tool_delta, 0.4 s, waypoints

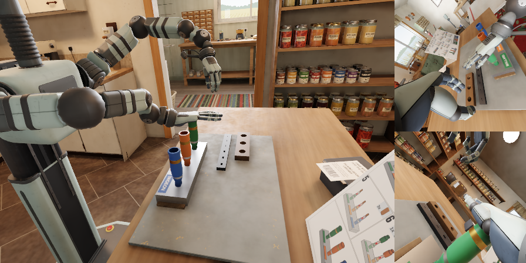R -7 362 713, 53 85 6, 84 -53 7, 25, tips 47 87 63, 22 120 81, 4 129 86, -14 119 86. L 38 241 853, 0 100 0, -37 0 93, 39, tips 12 -13 104, 20 -65 105, 5 -65 105, -9 -34 55. Base. Camera 460, -3 45 89, 100 8 0

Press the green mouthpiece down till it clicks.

R501496509495500500499t500500500i500500500m500500500r500502496 L499500501500500500501t500500500i500500500m500500500r500500500 B500500500
